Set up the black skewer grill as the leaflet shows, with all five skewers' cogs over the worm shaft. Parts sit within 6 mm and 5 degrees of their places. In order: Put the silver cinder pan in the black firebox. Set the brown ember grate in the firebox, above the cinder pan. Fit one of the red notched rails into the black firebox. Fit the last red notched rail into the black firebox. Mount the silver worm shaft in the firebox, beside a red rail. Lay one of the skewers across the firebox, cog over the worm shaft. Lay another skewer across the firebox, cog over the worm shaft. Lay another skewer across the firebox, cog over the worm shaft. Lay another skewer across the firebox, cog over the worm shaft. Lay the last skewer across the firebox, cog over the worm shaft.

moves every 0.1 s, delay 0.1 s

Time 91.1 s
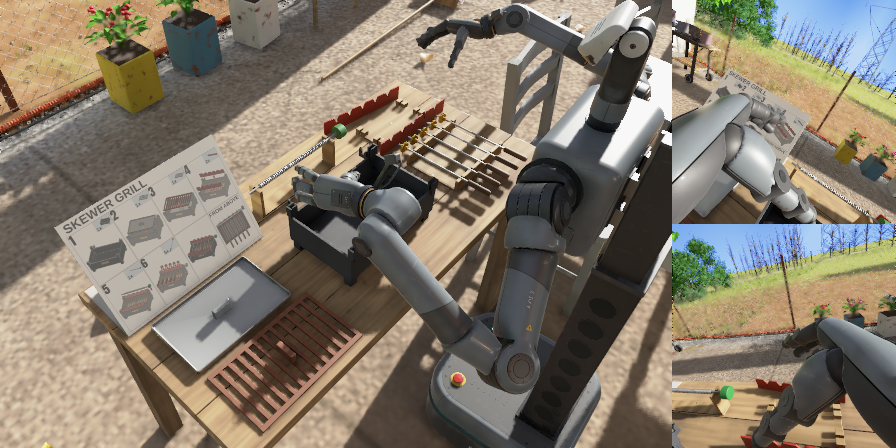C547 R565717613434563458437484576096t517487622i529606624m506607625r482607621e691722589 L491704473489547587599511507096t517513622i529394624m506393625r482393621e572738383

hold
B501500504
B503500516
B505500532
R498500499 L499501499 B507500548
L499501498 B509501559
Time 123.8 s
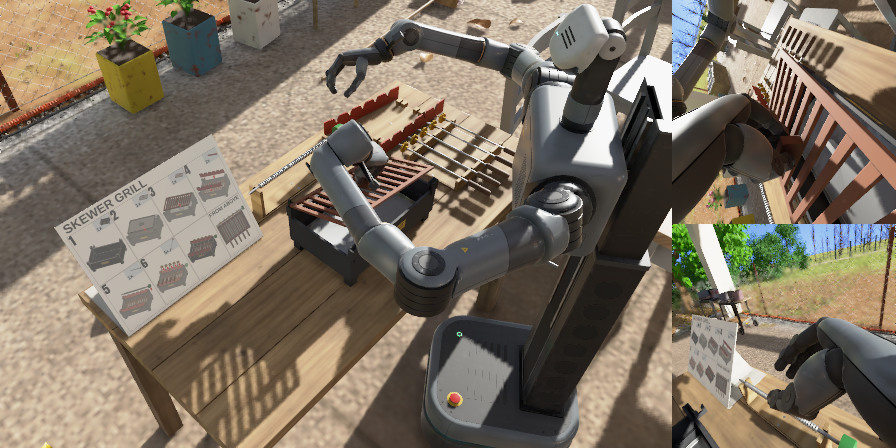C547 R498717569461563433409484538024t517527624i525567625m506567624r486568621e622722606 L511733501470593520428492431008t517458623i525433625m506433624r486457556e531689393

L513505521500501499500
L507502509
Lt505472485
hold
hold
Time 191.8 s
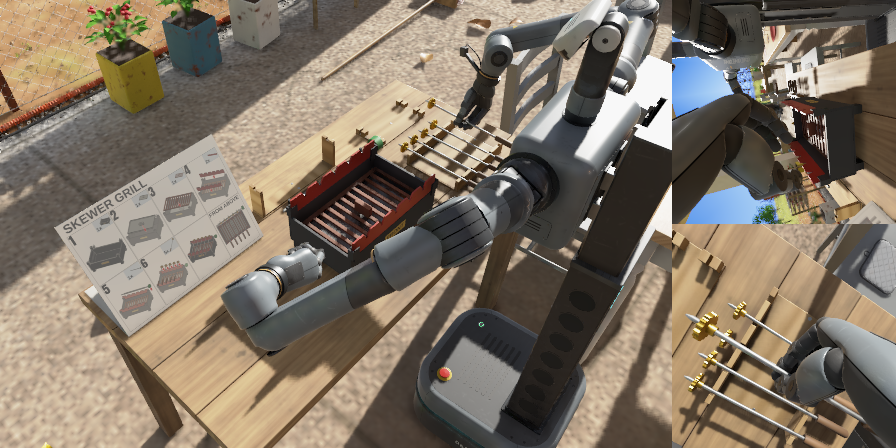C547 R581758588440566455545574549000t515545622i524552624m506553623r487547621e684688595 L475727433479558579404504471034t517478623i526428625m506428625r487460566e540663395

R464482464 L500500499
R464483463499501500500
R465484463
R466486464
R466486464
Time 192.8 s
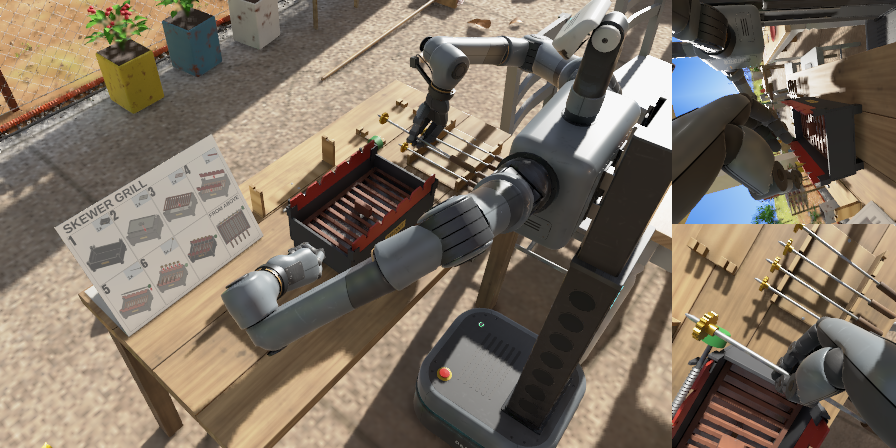C547 R542742547440566455547574547000t515545622i524552624m506553623r487548621e627715604 L475727433479558579404504471034t517478623i526428625m506428625r487460566e540662395

R465491463
R465492463500501500500
R465492463
R465493462e459493470
R464495463i499489496e462493467
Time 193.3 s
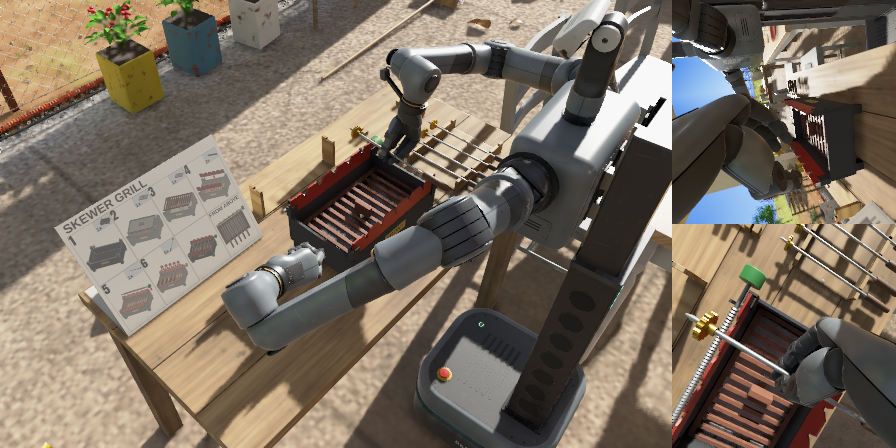C547 R523737527440567456548574547000t515545622i524552624m506553623r487548621e599711591 L475727433479558579404504471034t517478623i526428625m506428625r487460566e540662395

R464496463499501500500e466494465
R464498463e468489463
R464500463e472479465
R465503464i499488495
R467509467
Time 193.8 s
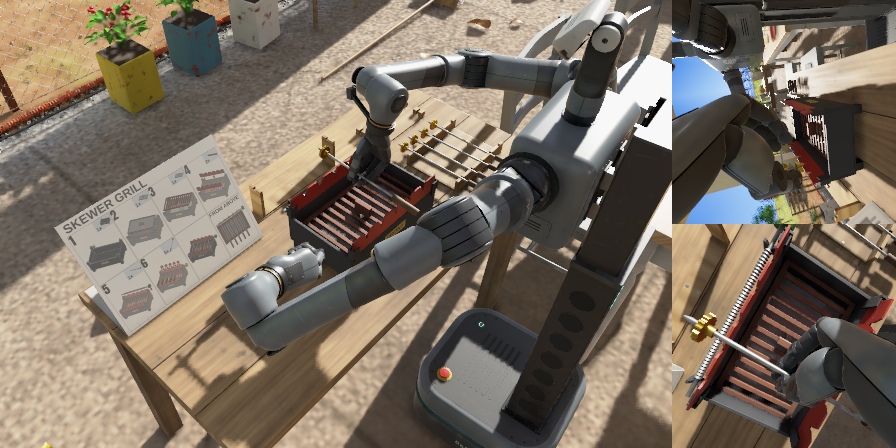C547 R503736505440567456549574546000t515545622i524552625m506553623r487548621e580704571 L475727433479558579404504471034t517478623i526428625m506428625r487460566e540663395

R471515471
R480517481499500501500
R490516491
R496510498e499500497
hold
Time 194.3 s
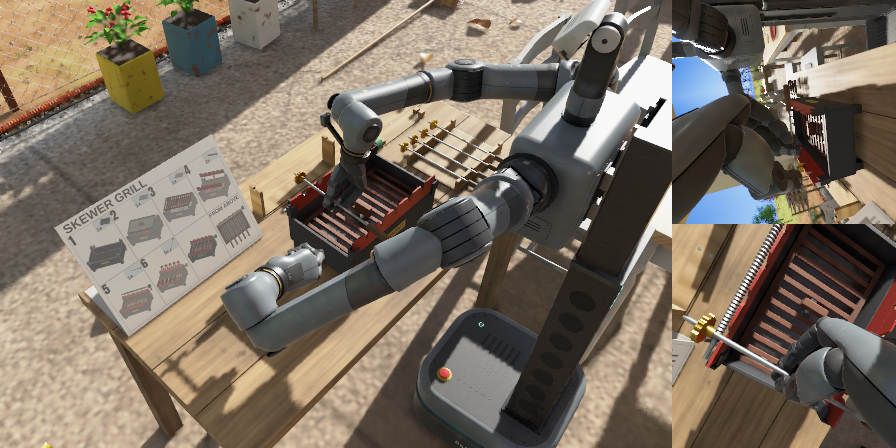C547 R490744492440567456549574546000t515545622i524552625m506553623r487548621e573702554 L475727432479558579404504471034t517478623i526428625m506428625r487460566e540663395

hold
hold
hold
hold
R501505502499498499500e501499503
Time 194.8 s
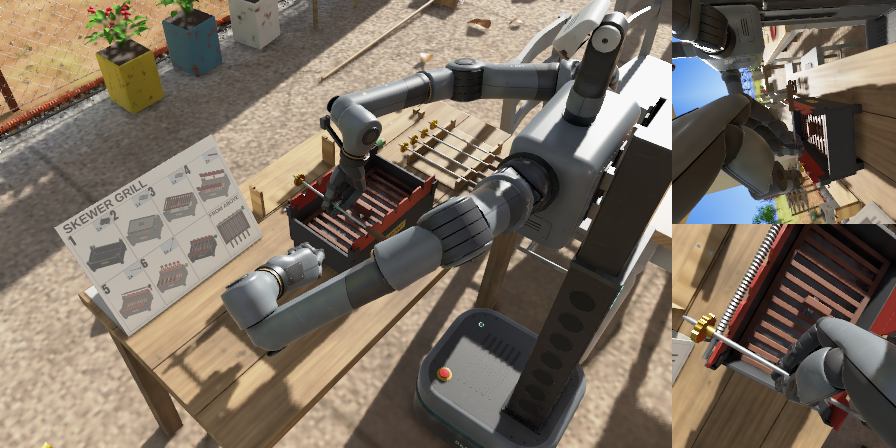C547 R490745492440566456548575546000t515545622i524552625m506553623r487548621e573702554 L475727433479558579404504471034t517478623i526428625m506428625r487460566e540663395

R501511502499496499500e501498504
R500515502
R500515502500499500500
R501512501
R501510500
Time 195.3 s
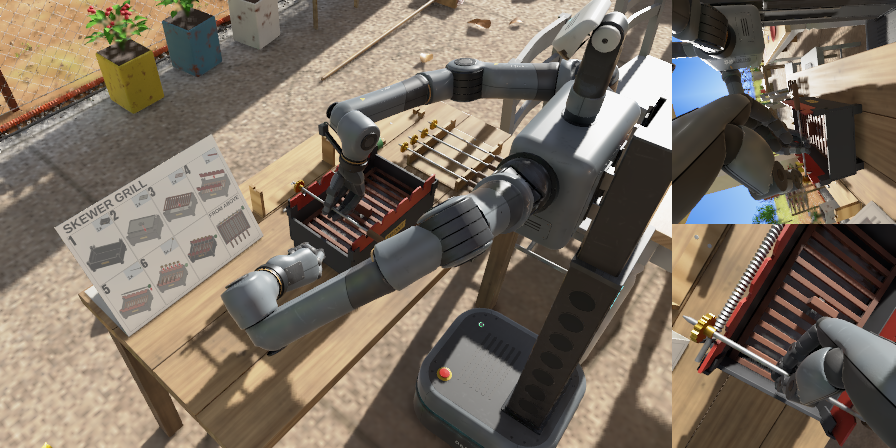C547 R490751492442566453547575547000t515545622i524552625m506553623r487548621e573703555 L475727433479558579404505471034t517478623i526428625m506428625r487460566e540663395

R501509500r500500501
R500507500
R500504501
hold
Rr500498498
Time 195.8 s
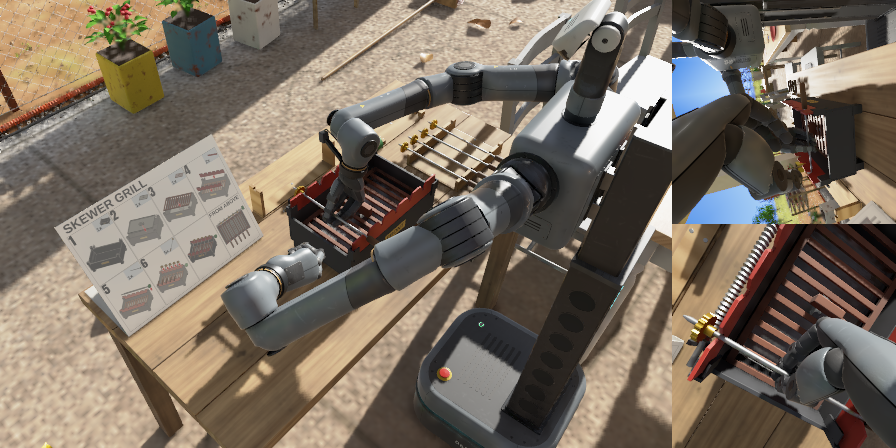C547 R490755492442566453547575547000t515545622i524552624m506553623r487548622e574705555 L475727433479558579404504471034t517478623i526428625m506428625r487460566e540663395

hold
hold
hold
Rt502507497i500494497m500498499
Rt501500500i500499500m500499500
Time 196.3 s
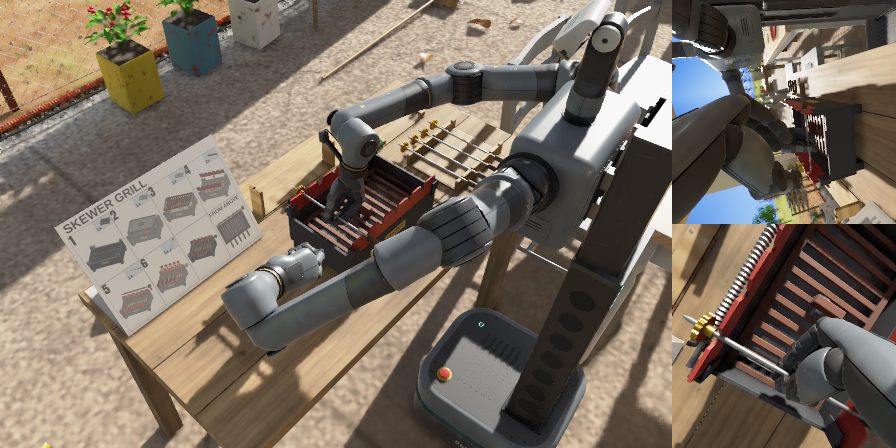C547 R490755493442566453547575547000t515545622i524552624m506553623r487547620e574705555 L475727433479558579404504471034t517478623i526428625m506428625r487460566e540663395

Rt500499500i500501500m500501500r500501500
Rt500499500i500502500m500502500r500502500
Rt500498500i500502500m500503500r500503500
Rt500497500i500503500m500504500r500504500
Rt500490501i501509500m500509501r499514501
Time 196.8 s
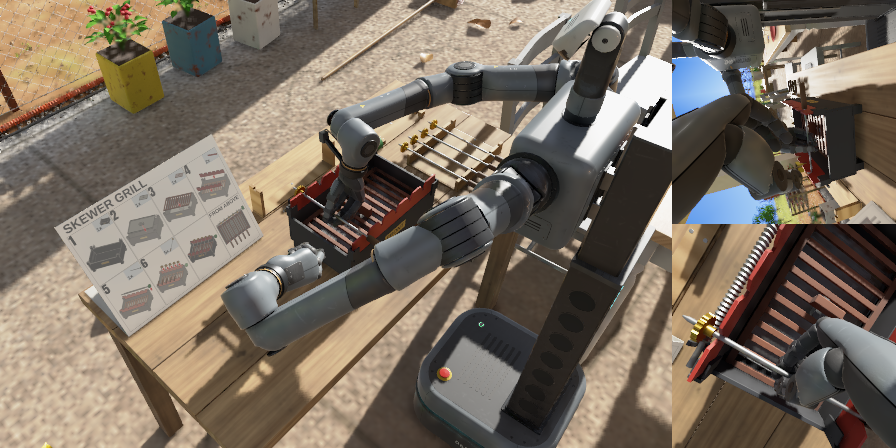C547 R490755493442566453547575547000t515542622i524555625m506555623r487549620e574705555 L475727433479558579404504471034t517478623i526428625m506428625r487460566e540663395

Rt501489501i501509500r499511500
Rr499509500
Rt501495501r499506500
hold
Rt501498500
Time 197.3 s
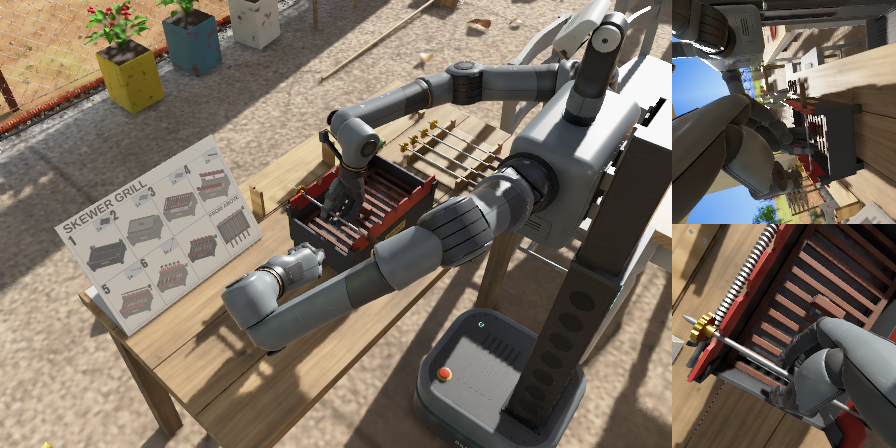C547 R490755493442566453547575547017t516531623i525564625m506564624r486563620e574705555 L475727433479558579404504471034t517478623i526428625m506428625r487460566e540663395

R503497502
R508491506
R511487509
R513485510
R516484514
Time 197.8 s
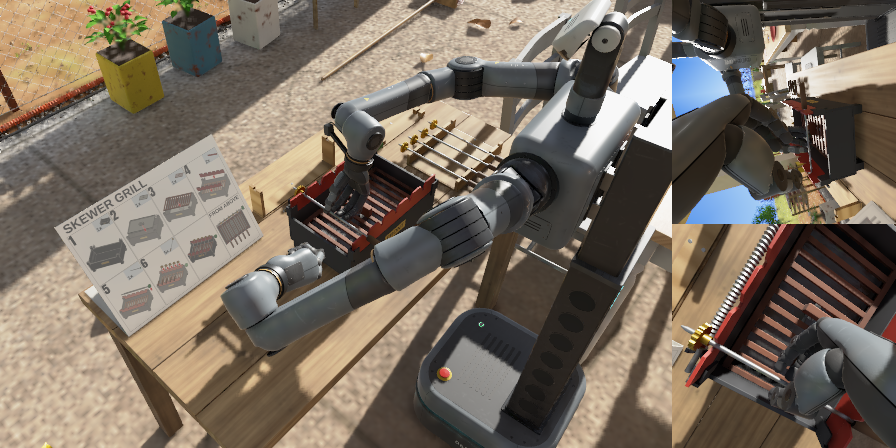C547 R493751495442566453547575547018t517529623i525564625m506564624r486564621e575704560 L475727433479558579404504471034t517478623i526428625m506428625r487460566e540663395

R521482519
R528484525
R535488533
R538492537500500500500
R539497538
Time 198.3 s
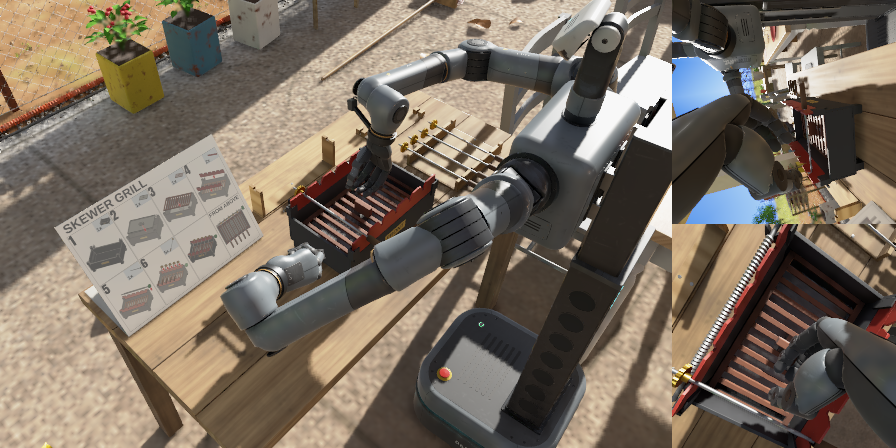C547 R508743509442566453547575547018t517529623i525564625m506564624r486564621e583702576 L475727433479558579404505471034t517478623i526428625m506428625r487460566e540663395

R539501538
R539503538501500500500e541506534
R539504538e545507531
R539505539
R539506539
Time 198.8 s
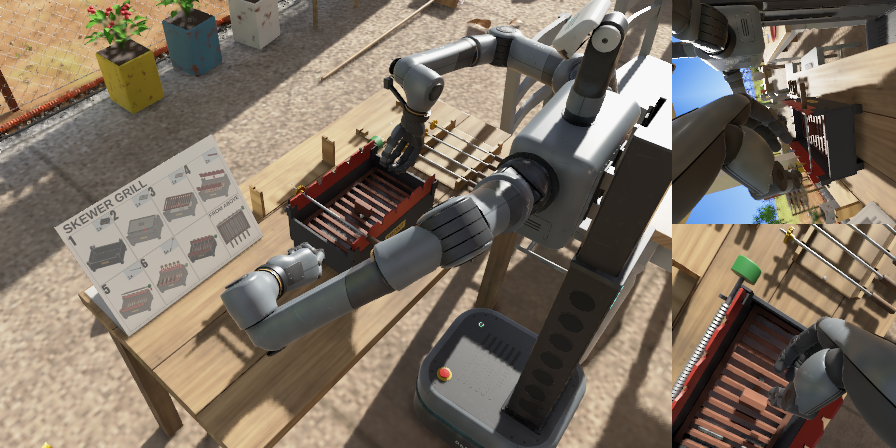C547 R529744530441566453546575547018t517529623i525564625m506564624r486564621e605704597 L475727433479558579404505471034t517478623i526428625m506428625r487460566e540663395

R539508538
R538508538501500500500
R538509539
R538510538
R538511538501499500500
